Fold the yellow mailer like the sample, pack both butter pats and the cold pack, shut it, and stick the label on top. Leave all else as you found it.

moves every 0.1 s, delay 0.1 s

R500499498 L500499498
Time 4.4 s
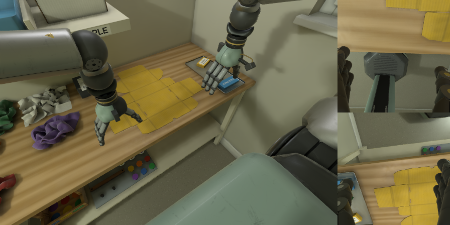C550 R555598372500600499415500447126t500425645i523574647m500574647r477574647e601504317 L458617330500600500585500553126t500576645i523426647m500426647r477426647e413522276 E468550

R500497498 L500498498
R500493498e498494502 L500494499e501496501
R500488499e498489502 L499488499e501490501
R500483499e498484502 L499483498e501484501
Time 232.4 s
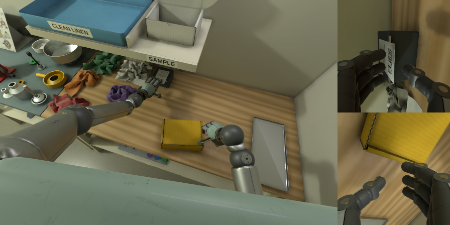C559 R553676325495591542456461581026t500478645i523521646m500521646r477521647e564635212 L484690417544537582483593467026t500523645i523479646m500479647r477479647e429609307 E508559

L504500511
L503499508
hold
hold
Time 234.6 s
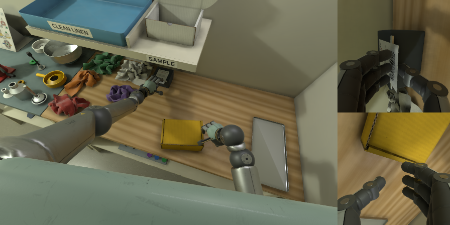C559 R553676325495591542456461581026t500478645i523521646m500521646r477521647e564635212 L485691422544537582482593467006t500514645i523488647m500491647r477489647e444611308 E508559

Lt500495500i500505500m500504499r500506500
Lt500499500i500502500m500502499r500502500
Lt500496498i500501499m500505498r500502499
L500498498t500491495i500503498m500507497r500504497
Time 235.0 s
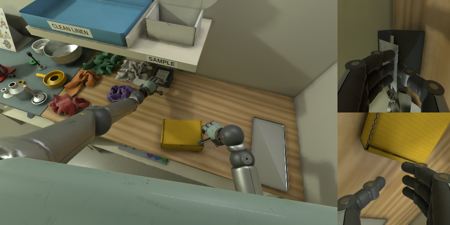C559 R553676325495591542456461581026t500478645i523521646m500521646r477521647e564635212 L485690422544537582482593467000t500511646i523493647m500493647r477493647e444611308 E508559

Lt500487493i500505497m500508496r500506496
Lt500489494
Lt500489495i500505498m500509497r500506498
L500499497
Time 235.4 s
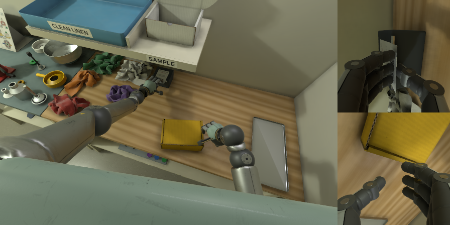C559 R553676325495591542456461581026t500478645i523521646m500521646r477521647e564635212 L485690422544537582483593468000t500509644i523494646m500494647r477494646e444611308 E508559

hold
L500497497
L499494496m500509496
L499489494
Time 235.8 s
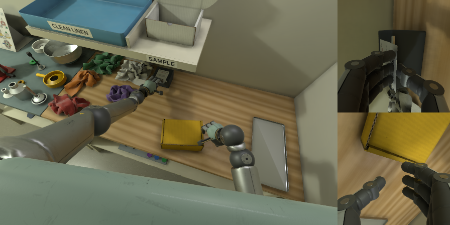C559 R553676325495591542456461581026t500478645i523521646m500521646r477521647e564635212 L485690422544537582483593468000t500509644i523494646m500494647r477494646e442610308 E508559

L498484491
L496478488
L495475484i500502499m500510495r500501499e459482504
L494471481t500493496r500501499e457479502
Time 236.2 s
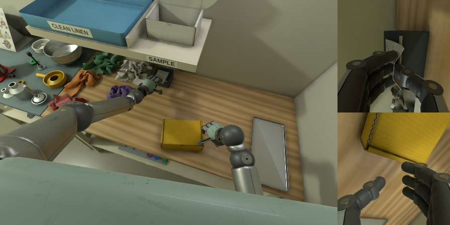C559 R553676325495591542456461581026t500478645i523521646m500521646r477521647e564635212 L484684419543537582482593467000t500506643i523497644m500494647r477498645e427606310 E508559

L495468478e458479499
L497467477e463480496
L498467478e469482495
L499475483e479487496
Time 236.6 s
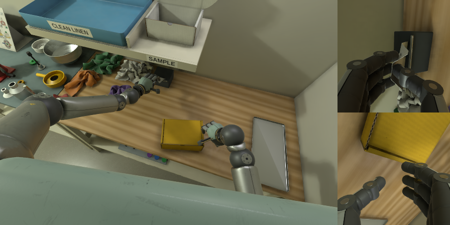C559 R553676325495591542456461581026t500478645i523521646m500521646r477521647e564635212 L482671410543537582482593467000t500506643i523498644m500494647r477499644e408597309 E508559

L500488491
hold
hold
hold
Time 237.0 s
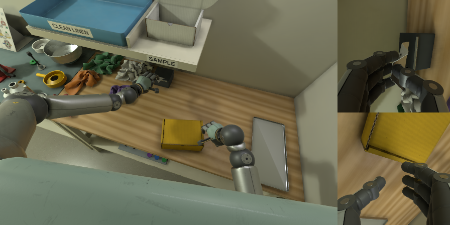C559 R553676326495591542456461581026t500478645i523521646m500521646r477521647e564635213 L481665406544537582482593467000t500506643i523498644m500494647r477499644e402593308 E508559

Lt500493497i500501500m500512495r500501500
hold
L501499499
L501500500
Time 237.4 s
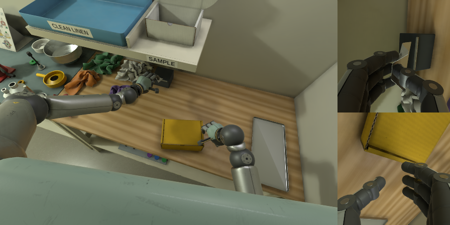C559 R553676325495591542456461581026t500478645i523521646m500521646r477521647e564635212 L481665406544537582482593467000t500507643i523498644m500494647r477500644e402593308 E508559

hold
hold
hold
hold
B494497500
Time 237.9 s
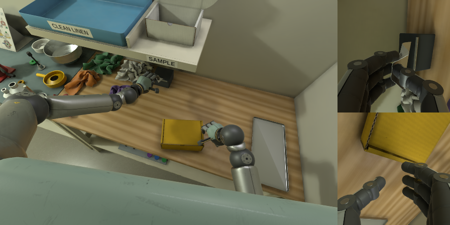C559 R553676325495591542456461581026t500478645i523521646m500521646r477521647e564635212 L481666406544537582482593467000t500507643i523499644m500494647r477500644e402593308 E508559

B483491500
B470483500
B460478500
B452474500
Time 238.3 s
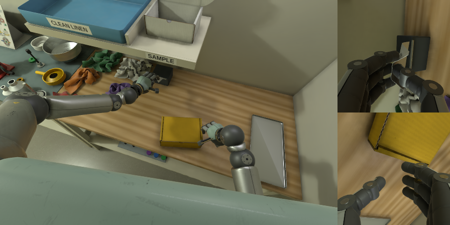C560 R554676324495591541456461581026t500478645i523521646m500521646r477521647e566635209 L482666404544538582483593467000t500507643i523499644m500494647r477500644e403593304 E508559

B447472501
B446471501
Lt500493498m500513494 B450473500
B456476500
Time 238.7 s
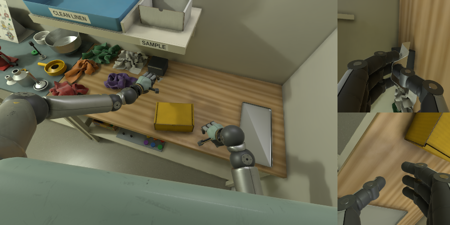C559 R553676325495591542456460580026t500478645i523521646m500521646r477521647e564635213 L481665406544537582482593467000t500507643i523499644m500494647r477500644e402593308 E508559

B464480500
L499501502 B473485500
B485491500
hold
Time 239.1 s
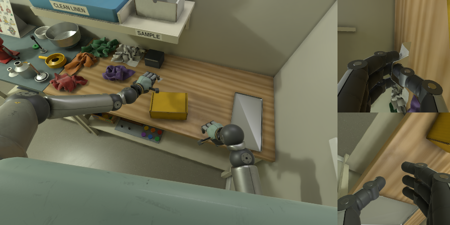C559 R553676326495591542456460580026t500478645i523521646m500521646r477521647e563635214 L481665407544537582482593467000t500506644i523499644m500494647r477500644e402594309 E508559

hold
Li500501500m500514493r500501500
hold
hold
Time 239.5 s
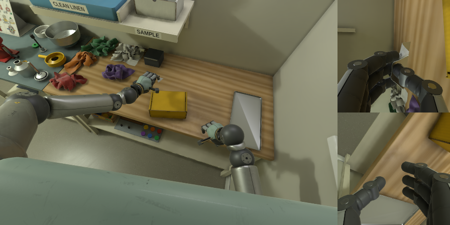C559 R553676326495591541456461581026t500478645i523521646m500521646r477521647e564635212 L481666406544537582482593467000t500506644i523499644m500494647r477500644e403593307 E508559

hold
hold
hold
hold
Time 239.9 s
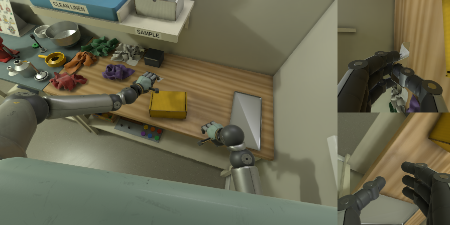C559 R553676326495591542456460581026t500478645i523521646m500521646r477521647e564635213 L481665406544537582482593467000t500506644i523499644m500494647r477501644e402593308 E508559

hold
L509495486500497500500
L519490473499494500500
L527489464498492501500
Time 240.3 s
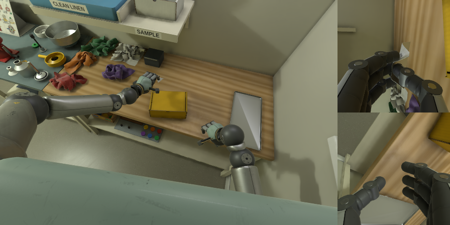C559 R553676325495591542456461581026t500478645i523521646m500521646r477521647e564635212 L483665404542537583483593467000t500506644i523499644m500494647r477501644e402594307 E508559

L530489461498490501500e510510499
L530494460498490501500e517514500
L526499465499490501500i500501500m500515493e522517501
L521502471499491501500
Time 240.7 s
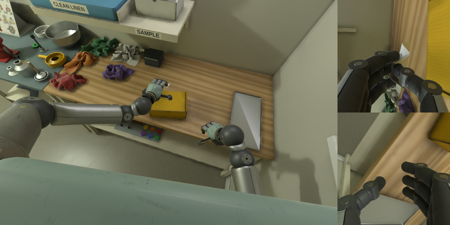C559 R553676326495591542456461581026t500478645i523521646m500521646r477521647e564635213 L494661389530540586487591462000t500506644i523499644m500494647r477501644e405598307 E508559

L517502477499493500500
L509501487500496500500
L503500495500498500500
hold
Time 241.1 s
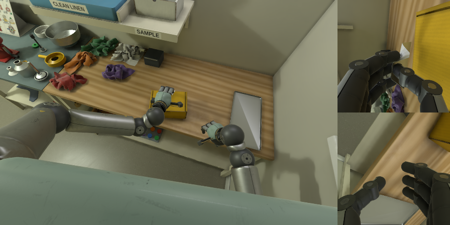C559 R553676326495591542456461581026t500478645i523521646m500521646r477521647e564635213 L501662379521542588490591459000t500507644i523500644m500494647r477501644e413604306 E508559

hold
L500505501
L500510501
L500513500
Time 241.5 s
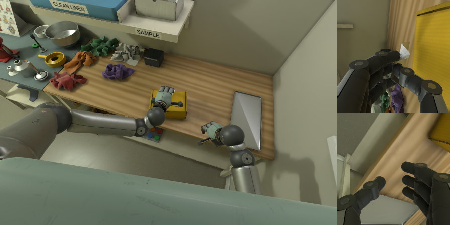C559 R553676326495591542456461581026t500478645i523521646m500521646r477521647e564635213 L501663380521542588491591459000t500507644i523500644m500494647r477501644e414604306 E508559

L500515499
L500514497
L500512495501500500500
L500511493e506504499
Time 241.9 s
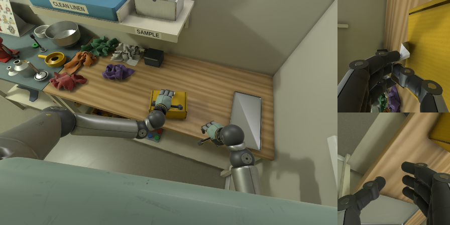C559 R553676326495591542456461581026t500478645i523521646m500521646r477521647e564635213 L501670380521542588491591459000t500507644i523500644m500494647r477501644e416607305 E508559

L500512491502500500500e507504498
L500511492
L500511491502500499500m500516493r500501500
L499511491503500499500
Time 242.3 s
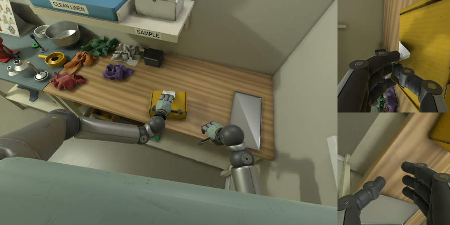C559 R553676326495591542456461581026t500478645i523521646m500521646r477521647e564635213 L501675377521540589491592461000t500507644i523500644m500494647r477501644e419610303 E508559

L499510490503500500500
L499508491502500500500
L500505492502500499500
L500503495
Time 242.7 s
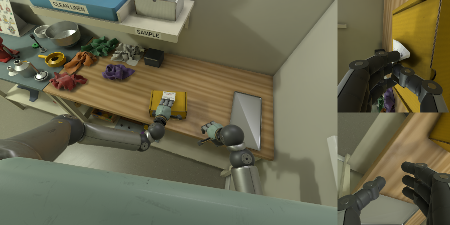C559 R553676326495591542456461581026t500478645i523521646m500521646r477521647e564635213 L501680373521537591492593464000t500507644i523500644m500494648r477501644e421613301 E508559

hold
hold
L500499499t500494498m500512494
Lt500498499m500504498
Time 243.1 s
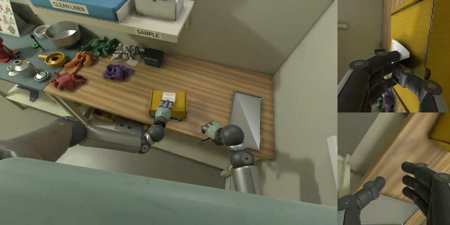C559 R553676326495591542456461581026t500478645i523521646m500521646r477521647e564635213 L501681372521536591492593465000t500507644i523500644m500494648r477501644e422614300 E508559

Lt500501500m500499500
Li500499500r500499500
Lt500501500i500498500m500499500r500498500
Lt500502500
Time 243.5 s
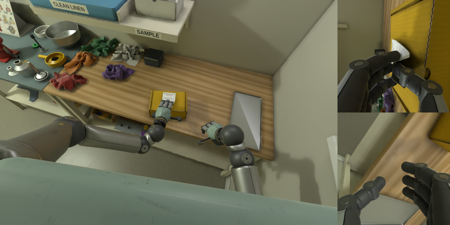C559 R553676326495591542456461581026t500478645i523521646m500521646r477521647e564635213 L501681372521536591492593465000t500508644i523500644m500493648r477501644e422614300 E508559

Lt500504500i500496500m500497499r500496500
Lt500509500i500491501m500493499r500490501
Lt500513500i500487502m500490499r500486502
Lt500517500i500485502m500489500r500484502
